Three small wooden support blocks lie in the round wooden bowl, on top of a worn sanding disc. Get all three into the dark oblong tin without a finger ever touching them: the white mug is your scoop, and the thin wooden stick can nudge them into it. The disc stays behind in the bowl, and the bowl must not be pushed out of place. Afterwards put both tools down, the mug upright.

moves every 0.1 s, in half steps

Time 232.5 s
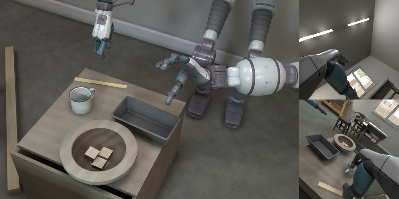C545 R465734546500600500475500403034t523519643i524592636m508554593e471630675 L521700468430509429524597489119t521514652i530370654m506370654e680716514

R481570519500494500500t502509487i501497499
R481568519500496500500t501504493
R481568519500496500500t500502498
R484566516500496500500t500501500i500499500
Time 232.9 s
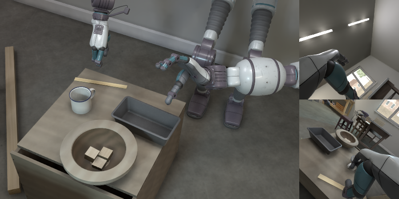C545 R461748549500600500478500402026t524526633i525589635m508554593e469632672 L521700468430509429524597489119t521514652i530370654m506370654e680716514

R486562514500496500500t500498502
R489556510500496500500t500502499i500497499m500500499
R491552509t500502499i499500500m500500501
R495546507500498500500t500502499i500501500m500500501
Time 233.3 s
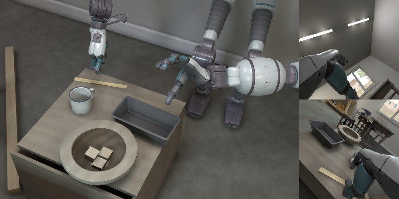C545 R459759551500600500480500402023t524527633i525588635m508554593e467636669 L520700468430509429524597489119t521514652i530370654m506370654e680716514

R497540505
R498532502
R500526500
R500520500m500500499
